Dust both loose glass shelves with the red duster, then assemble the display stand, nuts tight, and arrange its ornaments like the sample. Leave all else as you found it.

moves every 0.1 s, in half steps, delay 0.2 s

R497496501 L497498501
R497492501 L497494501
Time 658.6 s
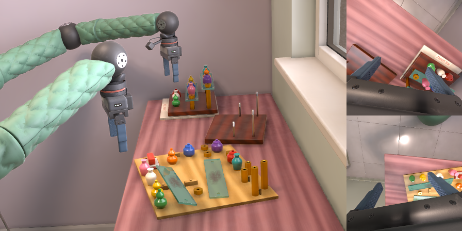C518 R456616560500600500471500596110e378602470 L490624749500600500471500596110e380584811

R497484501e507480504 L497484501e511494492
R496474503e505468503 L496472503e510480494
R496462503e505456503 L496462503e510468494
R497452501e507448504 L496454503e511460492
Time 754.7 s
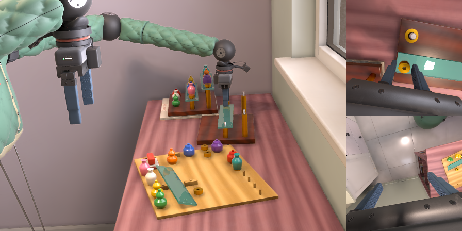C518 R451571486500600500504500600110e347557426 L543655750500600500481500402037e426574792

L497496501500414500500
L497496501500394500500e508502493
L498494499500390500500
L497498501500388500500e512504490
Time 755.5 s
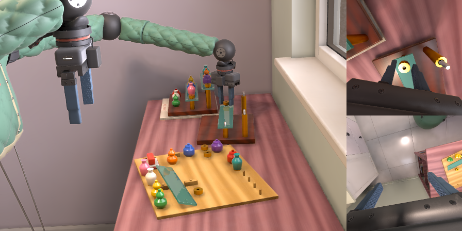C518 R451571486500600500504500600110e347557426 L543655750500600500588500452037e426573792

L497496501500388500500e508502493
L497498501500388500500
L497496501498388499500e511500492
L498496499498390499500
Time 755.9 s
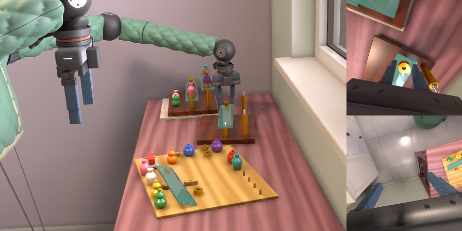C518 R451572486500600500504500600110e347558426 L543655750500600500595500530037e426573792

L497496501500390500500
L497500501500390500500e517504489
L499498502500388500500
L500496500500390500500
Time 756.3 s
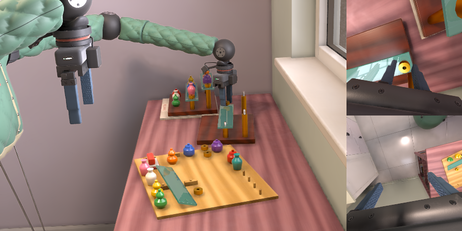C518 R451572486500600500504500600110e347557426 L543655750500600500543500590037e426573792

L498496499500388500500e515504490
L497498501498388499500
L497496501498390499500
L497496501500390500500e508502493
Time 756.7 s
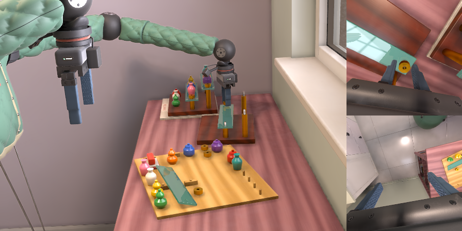C518 R451571486500600500504500600110e347557426 L543655750500600500463500593037e426573792

L497498501500388500500
L499498502500390500500e515502490
L497496501500390500500
L498496499498388499500
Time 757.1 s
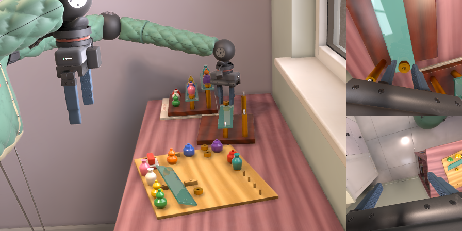C518 R451571486500600500504500600110e347558426 L543655750500600500404500528037e426573792

L497498501498388499500e511504492
L499498502500390500500
L499496502500396500500
L497498501500434500500
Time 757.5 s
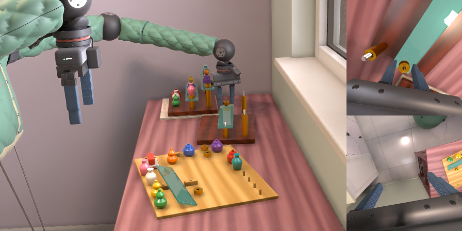C518 R451571486500600500504500600110e347557426 L543655750500600500410500457037e426573792

hold
hold
hold
L498498499500500500471
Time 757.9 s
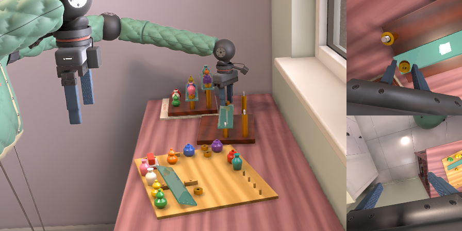C518 R451571486500600500504500600110e347557426 L543655750500600500433500426037e425574792

hold
hold
hold
L497496501
hold
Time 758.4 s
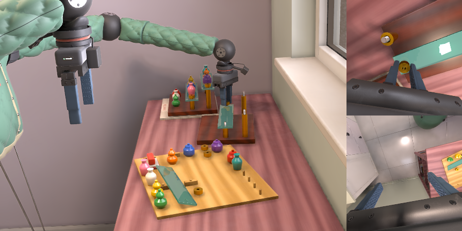C518 R451571486500600500504500600110e347557426 L543655750500600500433500426025e426574792

L497496501500524500500e508496493
L497496501500568500500
L497496501500598500500
L497496501500608500500e512502490
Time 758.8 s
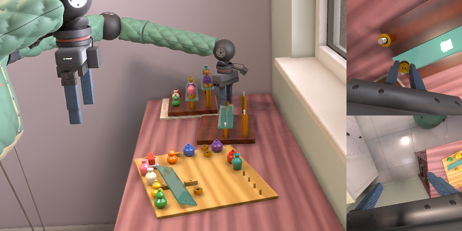C518 R451571486500600500504500600110e347558426 L543655750500600500413500451025e426573792

L497496501500610500500
L497496501500610500500
L499496502500612500500e515502490
L499496502500610500500
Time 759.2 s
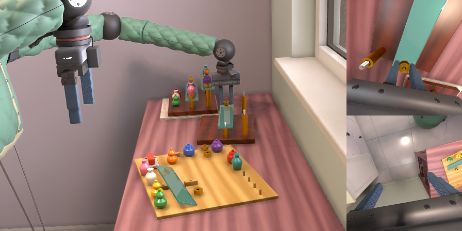C518 R451572486500600500504500600110e347557426 L543655750500600500402500520025e425574792

L499496502501610498500
L499496502501612498500e514502491
L499496502500612500500
L499496502500610500500
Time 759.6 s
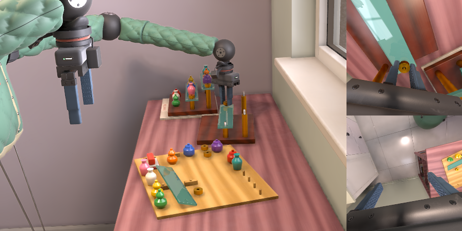C518 R451571486500600500504500600110e347557426 L543655750500600500448500586025e426573792

L499496502500610500500e512504490
L499496502501610498500
L499496502501610498500e511502492
L499496502500610500500
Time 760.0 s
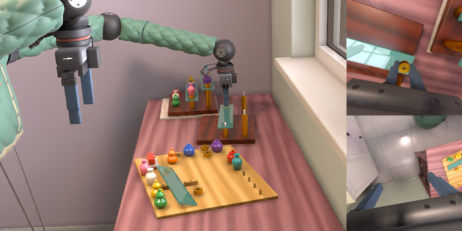C518 R451571486500600500504500600110e347557426 L543655750500600500527500596025e425573792

L500496500500608500500e515500490
L500496500500610500500
L498496499501610498500
L497496501501610498500e514502491
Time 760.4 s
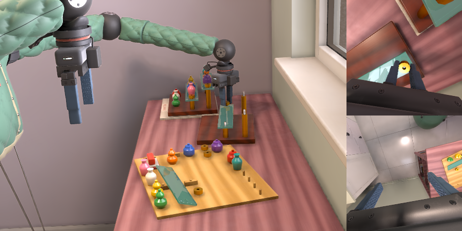C518 R451571486500600500504500600110e347557426 L543655750500600500589500546025e426573792

L497498501500612500500
L497498501500610500500
L497498501500610500500e515504490
L497498501500612500500
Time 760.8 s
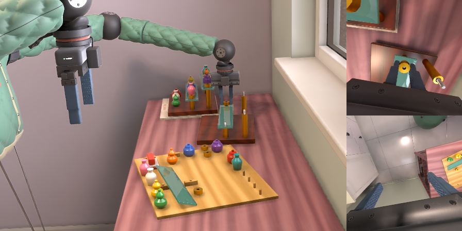C518 R451571486500600500504500600110e347557426 L543655750500600500594500467025e425573792

L497498501500612500500
L497498501500612500500e511502492
L497498501500610500500
L497498501500610500500
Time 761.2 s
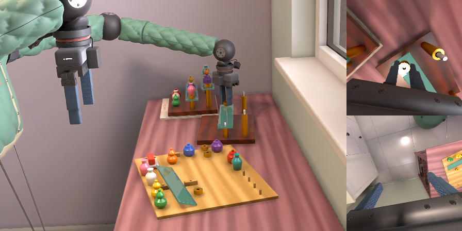C518 R451572486500600500504500600110e347557426 L543655750500600500531500405025e426573792

L499498502500588500500e515502490
L499496502500544500500
hold
hold
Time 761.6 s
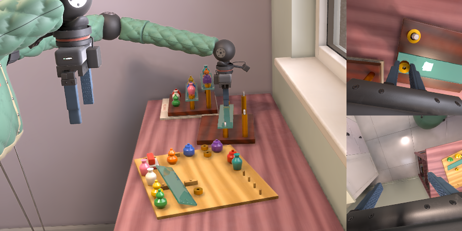C518 R451571486500600500504500600110e347557426 L543655750500600500482500402024e426573792

hold
L499496502500500500513
hold
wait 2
L498498499
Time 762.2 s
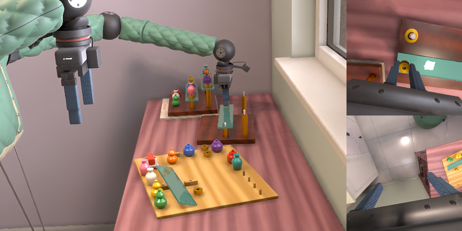C518 R451571486500600500504500600110e347557426 L543655750500600500481500402034e426573792

hold
L498498499500474500500
L497496501500432500500
L497496501500402500500e508504493
L497498501500390500500
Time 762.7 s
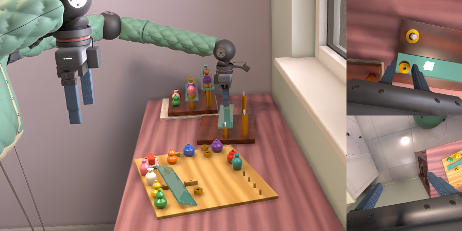C518 R451571486500600500504500600110e347557426 L543655750500600500495500400037e426573792

L497498501500390500500e508502493
L497498501500390500500
L499496502500388500500
L497498501500388500500e515502490
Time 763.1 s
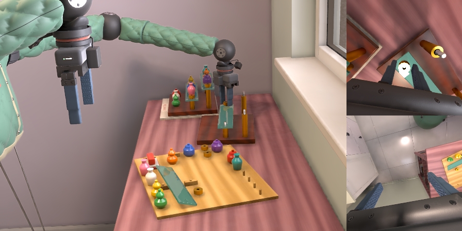C518 R451571486500600500504500600110e347558426 L543655750500600500575500434037e426573792

L497498501500388500500
L498496499500390500500
L497498501500392500500e511504492
L499498502500392500500
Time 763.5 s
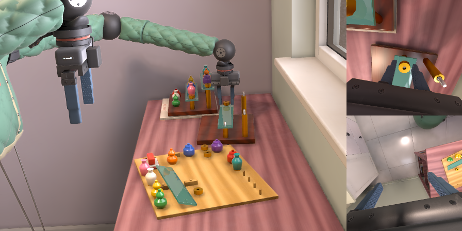C518 R451571486500600500504500600110e347557426 L543655750500600500600500501037e426574792

L499496502500388500500
L498496499500388500500e512502490
L497498501500392500500
L497498501500390500500e515500490
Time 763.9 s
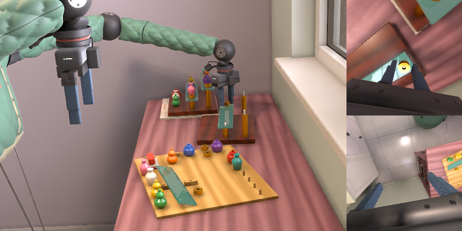C518 R451571486500600500504500600110e347558426 L543655750500600500568500573037e426573792

L497500501500388500500
L500496500500388500500
L499496502498392499500e511504492
L497498501500390500500
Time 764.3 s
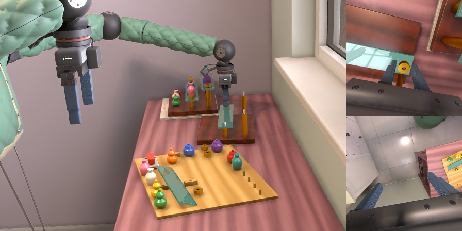C518 R451571486500600500504500600110e347557426 L543655750500600500493500600037e426574792

L497498501500390500500e508502493
L498498499500390500500
L497496501500392500500e508502493
L498496499500390500500
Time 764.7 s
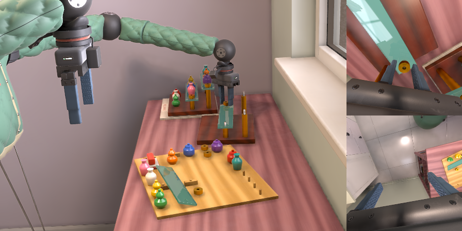C518 R451572486500600500504500600110e347558426 L543655750500600500422500563037e426573792

L499496502500390500500
L497498501500388500500e508502493
L497498501500388500500
L498496499500390500500
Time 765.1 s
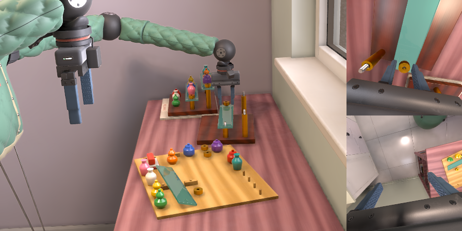C518 R451571486500600500504500600110e347558426 L543655750500600500401500487037e426573792

L497498501500414500500e512500490
L499498502501460498500
hold
hold
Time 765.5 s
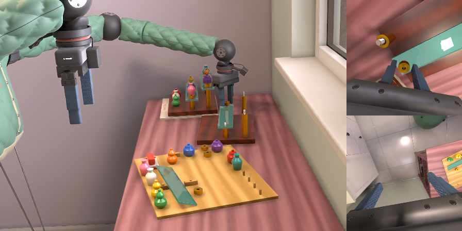C518 R451571486500600500504500600110e347557426 L543655750500600500432500427037e426572792

L497496501500500500500
hold
hold
L498498499498500499470
hold
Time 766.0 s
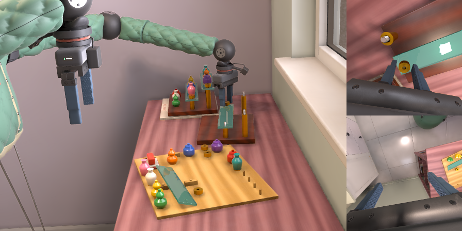C518 R451571486500600500504500600110e347557426 L543655750500600500433500426037e426573792

L499498502500500500500
hold
L497496501500524500500
L497496501500568500500
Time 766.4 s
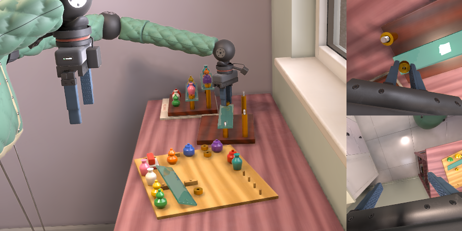C518 R451571486500600500504500600110e347557426 L543655750500600500433500426025e426573792

L497496501500600500500
L497496501500610500500e511502492
L499496502500610500500
L499496502501612498500
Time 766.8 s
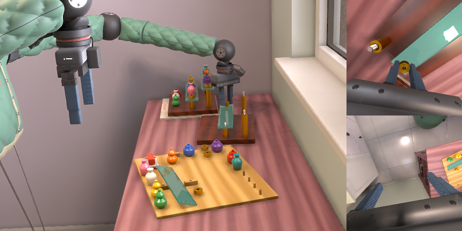C518 R451571486500600500504500600110e347557426 L543655750500600500405500470025e426573792

L499498502501614498500e515500490
L499498502500608500500
L497498501500612500500
L497498501500608500500e511508492
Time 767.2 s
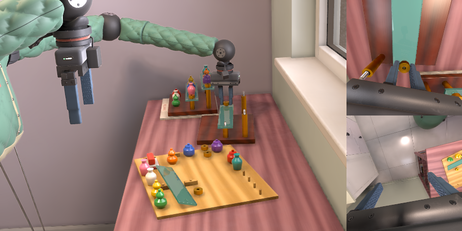C518 R451571486500600500504500600110e347557426 L543655750500600500419500558024e426573792

L497498501500612500500
L497498501500610500500e515502490
L497498501500610500500
L497498501500612500500
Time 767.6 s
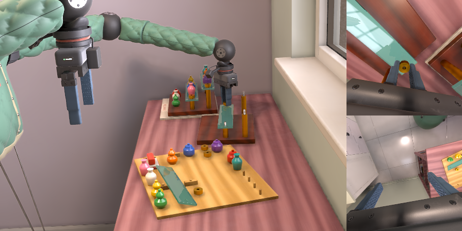C518 R451572486500600500504500600110e347557426 L543655750500600500476500597024e426573792

L497498501501610498500e514504491
L497498501501610498500
L497498501500612500500
L497498501500612500500e515502490
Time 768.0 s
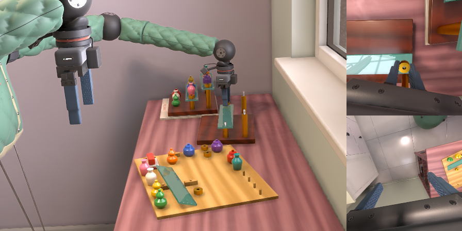C518 R451572486500600500504500600110e347557426 L543655750500600500554500584024e426573792

L497498501501612498500
L499498502501610498500
L499498502500612500500e508504493
L499498502500612500500
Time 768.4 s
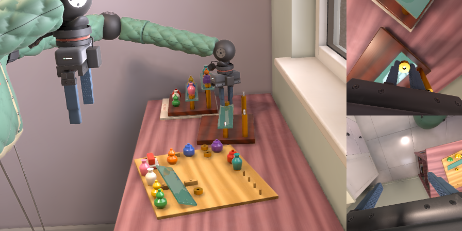C518 R451572486500600500504500600110e347557426 L543655750500600500600500508024e426574792

L499498502501610498500e511502492
L499498502501610498500
L499498502501612498500
L499498502501612498500e508502493
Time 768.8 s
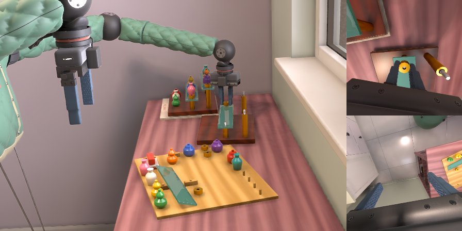C518 R451571486500600500504500600110e347557426 L543655750500600500580500441024e426573792

L499498502501610498500
L499498502500610500500
L499498502500586500500e515502490
L499498502500544500500
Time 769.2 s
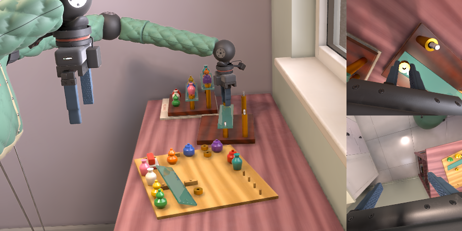C518 R451572486500600500504500600110e347557426 L543655750500600500501500400024e426574792

hold
hold
hold
L500498500500500500513
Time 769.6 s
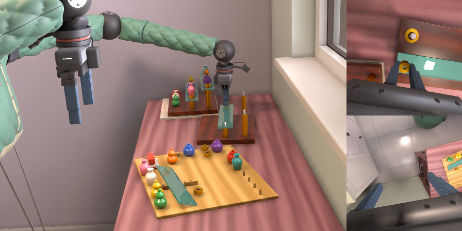C518 R451572486500600500504500600110e347557426 L543655750500600500481500402024e426573791

hold
hold
L497496501
L497496501499476497500
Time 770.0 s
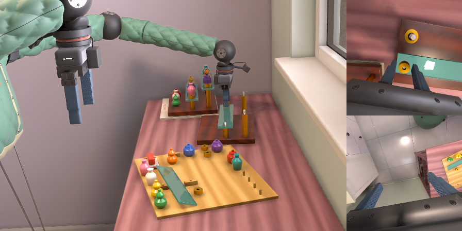C518 R451571486500600500504500600110e347557426 L543656750500600500481500402037e426573791

L497496501499434497500
L497498501500406500500e515504490
L497498501499394502500
L497498501500396500500
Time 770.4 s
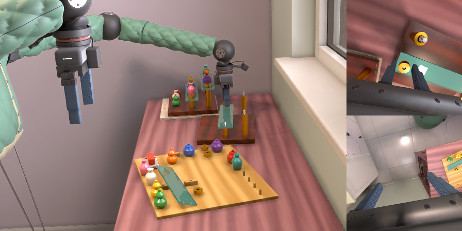C518 R451571486500600500504500600110e347557426 L543655750500600500522500403037e426573792

L497498501500394500500e511504492
L498496499500394500500
L500496500500394500500e515500490
L499496502500396500500
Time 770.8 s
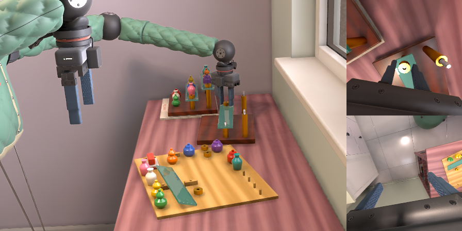C518 R451572486499600500504500600110e347558426 L543656750500600500585500447037e426573792

L497496501500394500500
L497498501498394499500e511504492
L497498501498394499500
L497498501500394500500
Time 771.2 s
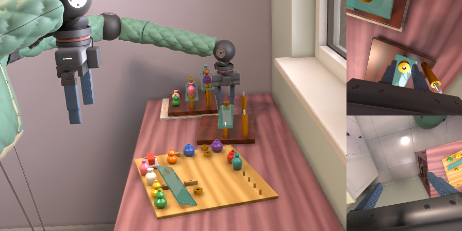C518 R451571486500600500504500600110e347557426 L543655750500600500595500532037e426573792

L497498501500396500500e517504489
L499498502500394500500
L499496502500394500500
L498498499500394500500e515504490
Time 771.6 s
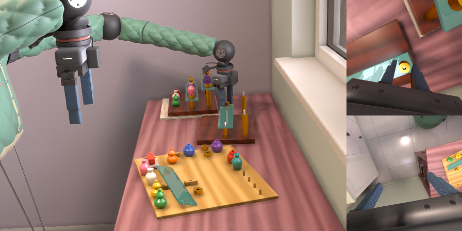C518 R451571486500600500504500600110e347557426 L543655750500600500554500584037e426573792

L498498499498394499500
L497496501498392499500e514502491
L497496501500392500500
L497498501500392500500
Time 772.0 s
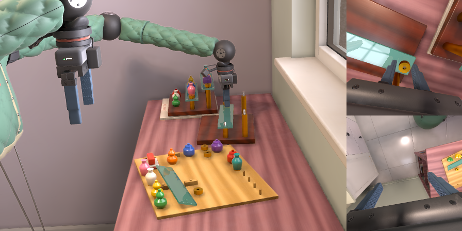C518 R451571486500600500504500600110e347557426 L543655750500600500479500598037e426573792

L497498501498394499500e511504492
L497498501498396499500
L499496502500394500500
L497498501500394500500e515502490
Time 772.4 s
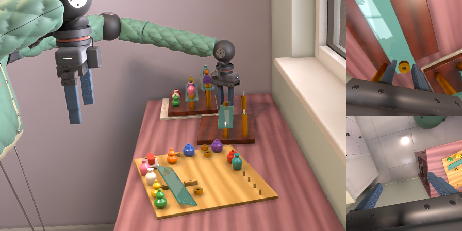C518 R451571486500600500504500600110e347557426 L543655750500600500415500553037e425573792

L497498501500394500500
L498498499500396500500
L497500501500392500500e511504492
L500496500498418499500
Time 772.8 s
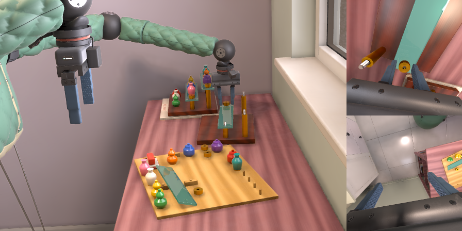C518 R451572486500600500504500600110e347557426 L543656750500600500403500478037e426574792

L499494502498462499500
L497496501500490500500
hold
hold
